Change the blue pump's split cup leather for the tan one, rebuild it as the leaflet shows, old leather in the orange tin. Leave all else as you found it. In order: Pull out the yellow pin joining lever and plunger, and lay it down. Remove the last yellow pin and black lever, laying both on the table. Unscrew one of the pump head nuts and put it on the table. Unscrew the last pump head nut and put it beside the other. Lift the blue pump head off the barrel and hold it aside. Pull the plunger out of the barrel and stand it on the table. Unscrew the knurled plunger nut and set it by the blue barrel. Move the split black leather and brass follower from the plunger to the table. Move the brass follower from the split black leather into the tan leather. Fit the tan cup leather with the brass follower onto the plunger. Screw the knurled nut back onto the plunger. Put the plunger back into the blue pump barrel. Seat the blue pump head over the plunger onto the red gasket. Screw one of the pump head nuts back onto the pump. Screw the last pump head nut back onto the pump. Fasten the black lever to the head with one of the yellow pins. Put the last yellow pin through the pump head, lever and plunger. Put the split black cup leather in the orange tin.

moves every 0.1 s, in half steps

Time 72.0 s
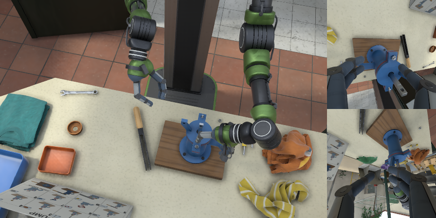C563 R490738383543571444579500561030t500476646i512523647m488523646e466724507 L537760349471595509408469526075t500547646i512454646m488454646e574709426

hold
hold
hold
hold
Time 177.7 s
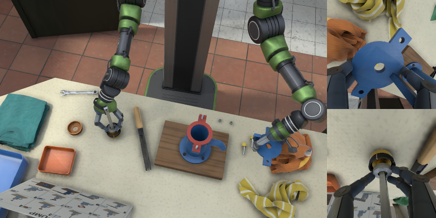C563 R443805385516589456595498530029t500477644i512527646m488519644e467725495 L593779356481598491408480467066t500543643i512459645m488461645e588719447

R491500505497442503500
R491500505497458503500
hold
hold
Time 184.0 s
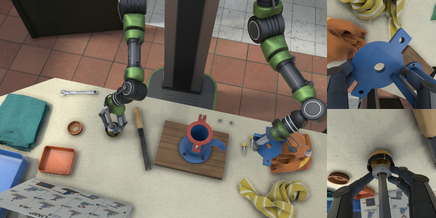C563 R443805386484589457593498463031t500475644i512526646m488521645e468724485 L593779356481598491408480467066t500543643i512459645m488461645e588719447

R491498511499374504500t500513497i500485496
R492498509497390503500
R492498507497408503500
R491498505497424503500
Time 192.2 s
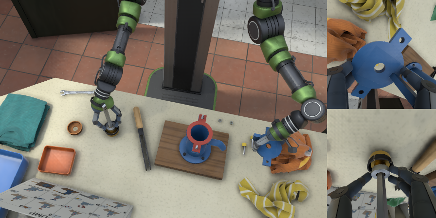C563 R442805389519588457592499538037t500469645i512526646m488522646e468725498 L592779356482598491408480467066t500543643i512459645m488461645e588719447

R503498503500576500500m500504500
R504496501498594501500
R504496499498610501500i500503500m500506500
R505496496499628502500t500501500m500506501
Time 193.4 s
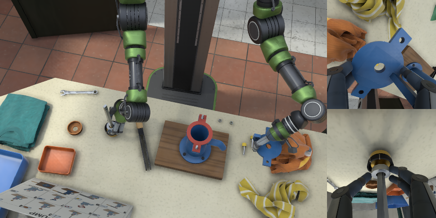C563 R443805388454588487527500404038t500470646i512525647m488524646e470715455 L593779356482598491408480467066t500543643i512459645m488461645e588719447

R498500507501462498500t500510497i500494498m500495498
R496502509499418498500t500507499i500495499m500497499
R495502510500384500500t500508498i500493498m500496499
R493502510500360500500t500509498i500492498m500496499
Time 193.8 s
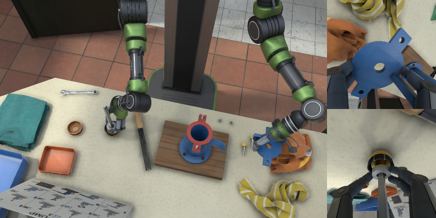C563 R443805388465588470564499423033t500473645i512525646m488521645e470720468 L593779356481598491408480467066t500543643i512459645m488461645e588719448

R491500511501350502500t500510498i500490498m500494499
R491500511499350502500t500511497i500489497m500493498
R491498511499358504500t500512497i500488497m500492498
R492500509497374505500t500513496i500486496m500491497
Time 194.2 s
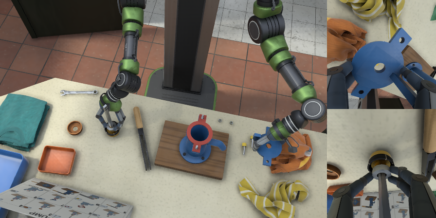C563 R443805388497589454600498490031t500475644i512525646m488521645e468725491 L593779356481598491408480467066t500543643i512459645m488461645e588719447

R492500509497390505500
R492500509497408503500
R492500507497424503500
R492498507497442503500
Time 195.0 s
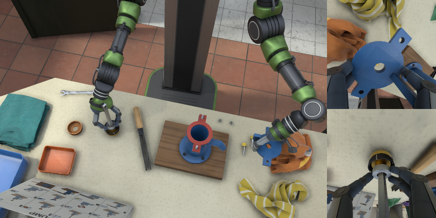C563 R442805389523588459587500549034t500473644i512526646m488522645e468725498 L592779356481598491408480467066t500543643i512459645m488461645e588719447

R501496504500542500500t500497500i500503500m500503500
R503498503500560500500t500496500i500503500m500504500
R503500503500576500500m500503500
R504498501498594501500
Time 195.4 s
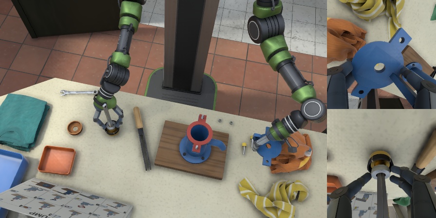C563 R443805389510589455598499519041t500469645i512529646m488525645e468725498 L592779356482598491408480467066t500543643i512459645m488461645e588719447

R504496499498610501500
R505496496498628501500i500501500m500503501
R505498494499642502500t500500501m500504501
R507498494501650502500t500499501i500501500m500504501
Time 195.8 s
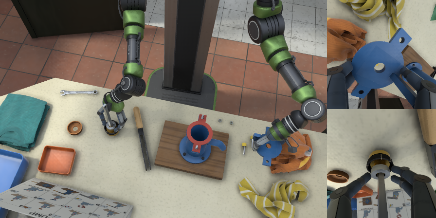C563 R443805388478588458588499453043t500469645i512530646m488528646e468724487 L592779356482598491408480467066t500543643i512459645m488461645e588719447

R507496496502650501500t500503501i500496500m500497501
R505494496502634499500t500500501i500495500
R504494499504610499500t500499500m500495500
R502494501504576499500i500495500m500495500
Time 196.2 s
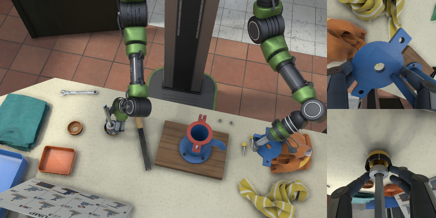C563 R443805387455587481537499407041t500467646i512525646m488525647e470718462 L592779356482598491408480467066t500543643i512459645m488461645e588719447

R501496504503544497500t500505499i500499500m500498500
R501498504501502498500t500511498i500496499m500496499
R499500504501462498500t500517496i500493498m500492497
R498502507499418498500t500518495i500490497m500490497
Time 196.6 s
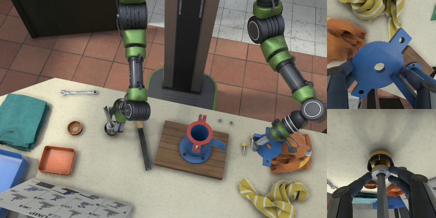C563 R443805388456588482537500407034t500472645i512524646m488521646e470716457 L592779356481598491408480467066t500543643i512459645m488461645e588719448

R495502510499384498500i500489496m500491497
R493502512500360500500t500516496i500486496m500489497
R491500513501350502500
R491500513499350504500t500515496
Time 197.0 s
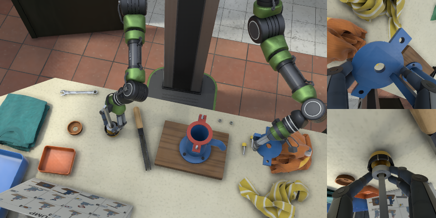C563 R443805388480589458589498454033t500473645i512524646m488521646e468723481 L593779356481598491408480467066t500543643i512459645m488461645e588719447

R491500511499358504500
R493502510499374504500
R492502509499390504500
R492500509497408503500
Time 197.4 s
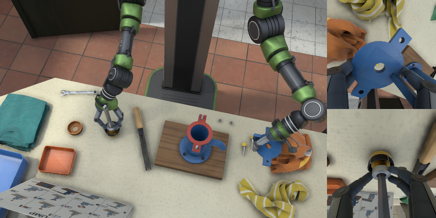C563 R443805388510589455598499519033t500473645i512524646m488521646e468725496 L592779356481598491408480467066t500543643i512459645m488461645e588719447

R492500507497422503500
R492500507497442503500
R493500506497458503500
R493500504
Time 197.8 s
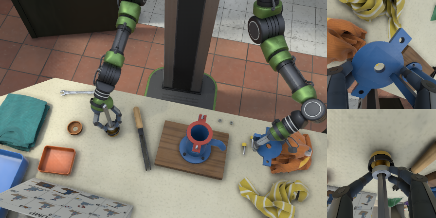C563 R443805388523588459587500549033t500473645i512524646m488521646e468725498 L593779356481598491408480467066t500543643i512459645m488461645e588719447

hold
hold
hold
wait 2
R497498505500504500500t500508498i500493498m500494498
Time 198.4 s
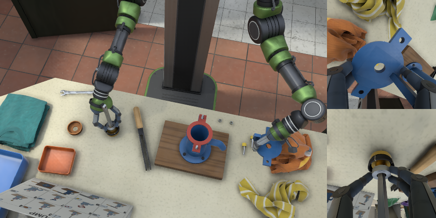C563 R442805388524588460586500552033t500473645i512524646m488521646e468725497 L593779356481598491408480467066t500543643i512459645m488461645e588719447

R498496507500510500500t500499500i500499500m500499500
R500496506500526500500t500499500i500501500m500502500
R500496506500542500500t500498500i500503500m500503500
R502498506500562500500t500497500i500504500m500504500
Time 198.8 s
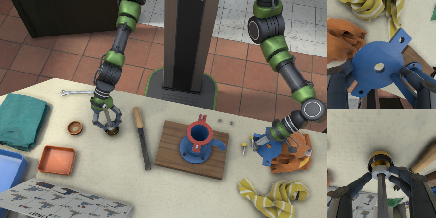C563 R442805389520588458591500542037t500471645i512525646m488523646e468725499 L592779356482598491408480467066t500543643i512459645m488461645e588719447

R503498503500576500500t500497500i500504500
R504496501498594501500t500498500i500504500m500505500
R504496499498610501500m500505500
R505496496498628501500
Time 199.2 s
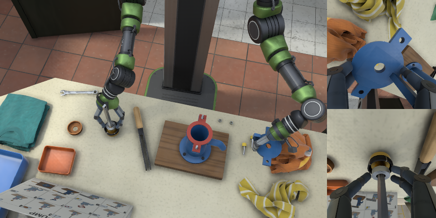C563 R443805389500589453600499498044t500468645i512530646m488528646e468725496 L592779356482598491408480467066t500543643i512459645m488461645e588719447

R505498496499642502500i500501500
R507498494501650502500
R507496496502650501500t500504500i500496500m500496500
R505494496504634499500i500495500
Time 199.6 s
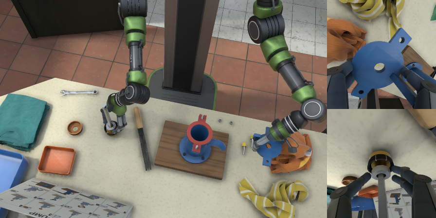C563 R443805388467588466570499428044t500469645i512530646m488530646e469722474 L592779356482598491408480467066t500543643i512459645m488461645e588719447

R504494499504610499500t500504500m500496500
R502494501504576499500t500499500i500495500m500496500
R501496502t500499500i500496500m500496500
R499498504501502498500t500501500i500499500m500501500
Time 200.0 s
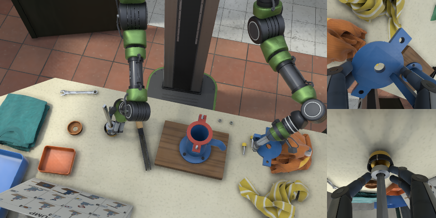C563 R443804388454588486528500404038t500470645i512525647m488524646e470715456 L593779356482598491408480467066t500543643i512459645m488461645e588719447

R498500507501462498500t500507499i500496499m500498500
R496502509499418498500t500513497i500492498m500494498
R495504510499384498500t500514496i500490497m500491498
R493502510498360501500t500514496i500490497m500491498
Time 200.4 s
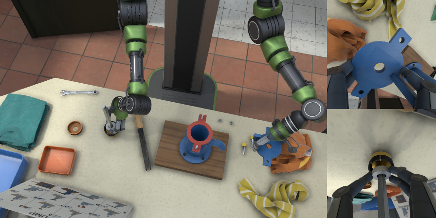C563 R443805388462588473557499418033t500474645i512523646m488523646e470720468 L593779356481598491408480467066t500543643i512459645m488461645e588719448

R491500511501350502500i500489497m500490497
R491500511499352502500
R492500509499358504500
R494500508499374502500
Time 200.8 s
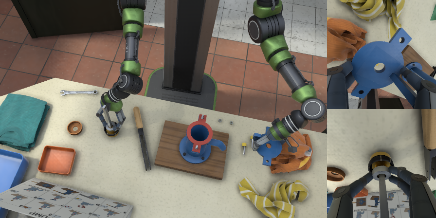C563 R442805388493589454598498481032t500474644i512523646m488523646e468725491 L592779356481598491408480467066t500543643i512459645m488461645e588719447

R493500506499390502500
R495500506497408503500
R493500504497422503500
R495500504497442503500
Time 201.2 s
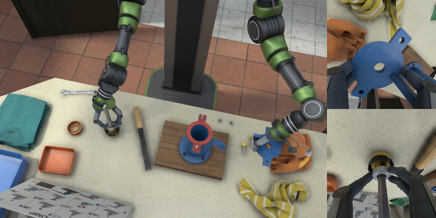C563 R442805388517589457594499535032t500474644i512523646m488523646e468725498 L592779356481598491408480467066t500543643i512459645m488461645e588719447

R495500504496460501500t500510497i500493498m500493498
R495498504496480501500t500503499i500497499m500498499
R497496505498498501500t500499500i500501500m500501500
R499496504500522500500t500498500i500502500m500502500
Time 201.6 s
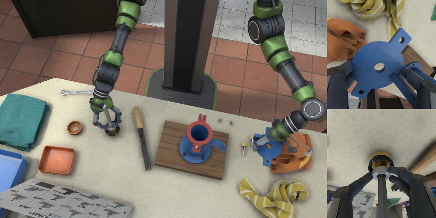C563 R442805389523588459587500550034t500473644i512524646m488524646e468725498 L593779356481598491408480467066t500543643i512459645m488461645e588719447

R501496504500542500500t500497500i500503500m500503500
R503498503500560500500t500497500i500504500m500503500
R504498501498576501500i500503500
R504498499498594501500i500504500m500504500
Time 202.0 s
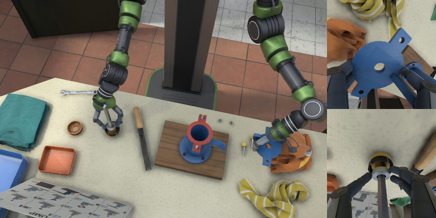C563 R443805389512589455597499525040t500470645i512527646m488527646e468725498 L592779356482598491408480467066t500543643i512459645m488461645e588719447

R504496499498610501500t500499501m500503501
R505496496498628501500t500499501m500503501
R505496496498640501500
R507498496500650500500i500501500
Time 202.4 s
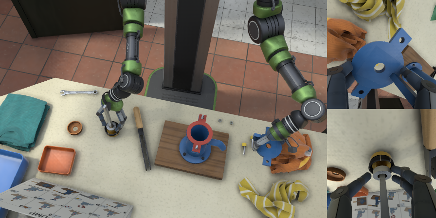C563 R443805388483588456593499462045t500468645i512530646m488530647e468724487 L592779356482598491408480467066t500543643i512459645m488461645e588719447

R507498496502650501500t500504500i500496500m500496500
R505496496504634501500t500505500m500495500
R504494499504610499500t500505500i500496500m500495500
R502494501504576499500t500501500i500496500m500495500
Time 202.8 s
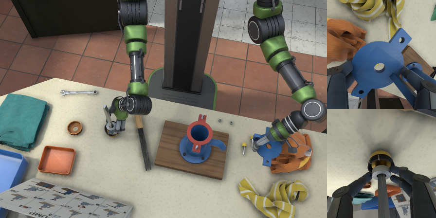C563 R443805388457588479543499410038t500472646i512527646m488526647e470718462 L593779356482598491408480467066t500543643i512459645m488461645e588719447

Rt500503499i500499500m500498499
R499498504501502498500t500508498i500495499m500495499
R498500507501462498500t500513496i500491498m500492498
R496502509499418498500t500513496i500489497m500491497
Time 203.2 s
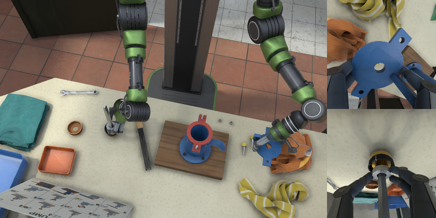C563 R443805388455588484533500406034t500474645i512526646m488524646e470716457 L592779356481598491408480467066t500543643i512459645m488461645e588719448

R495502510500384500500t500514496i500488497m500490497
R493502512500360500500
R491502511501350502500t500514496
R491500511501350502500
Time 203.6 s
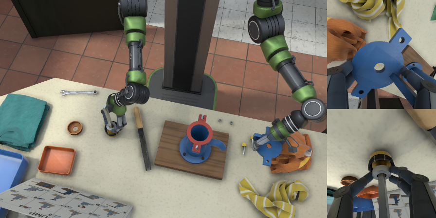C563 R443805388476589460584498445032t500475645i512525646m488523646e468723481 L593779356481598491408480467066t500543643i512459645m488461645e588719447

R491500511499358504500
R492500509499374504500
R492502509497390503500
R494502508497408503500
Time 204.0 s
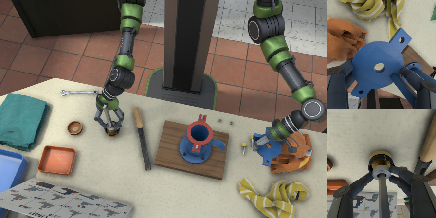C563 R443805388507589455599498513032t500475645i512525646m488523646e468725496 L592779356481598491408480467066t500543643i512459645m488461645e588719447

R492500507497422503500
R493500506497442503500
R493500504497458503500
hold
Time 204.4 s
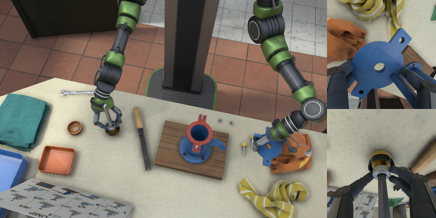C563 R443805388522588459588500547032t500475645i512526646m488523646e468725498 L593779356481598491408480467066t500543643i512459645m488461645e588719447

R495500504498488501500
hold
hold
hold
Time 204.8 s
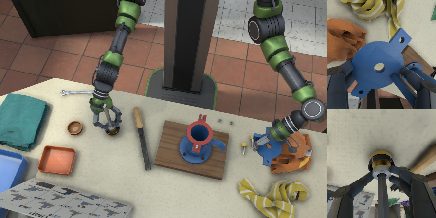C563 R442805388524588460586500552032t500475645i512526646m488523646e468725498 L593779356481598491408480467066t500543643i512459645m488461645e588719447

hold
R497498505500504500500t500510497i500490497m500493498
R498496507500510500500t500503499i500497499m500498499
R500496506500526500500t500499500i500501500m500501500
R502496506500542500500t500498500i500502500m500502500
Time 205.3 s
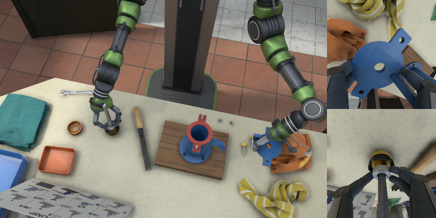C563 R442805389523588459588500548034t500474645i512526646m488524646e468725498 L592779356482598491408480467066t500543643i512459645m488461645e588719447

R504498505500562500500t500497500i500504500m500503500
R505498503498576501500t500497500m500504500 Lt500471494m500516498
R504498501498594501500
R504496499498610501500
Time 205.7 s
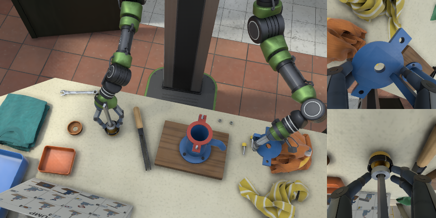C563 R443805389507589454599499513042t500469645i512530646m488528646e468725498 L592779356482598491408480467066t500543643i512459645m488462645e588719447

R505496496498628501500
R505496496499642502500m500501500
R507498494501650502500t500499500m500502500
R507496494502650501500t500503501i500496501m500497501
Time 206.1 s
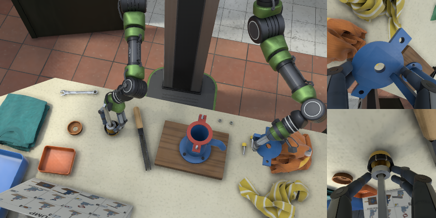C563 R443805388474588460583499444043t500469645i512530646m488529646e468723482 L592779356482598491408480467066t500543643i512459645m488462645e588719447

R505494496502634499500t500504501
R504494499504610499500t500499500i500495500
R502494501504576499500i500494500m500495500
R502496501503544497500t500504499i500498499m500498499
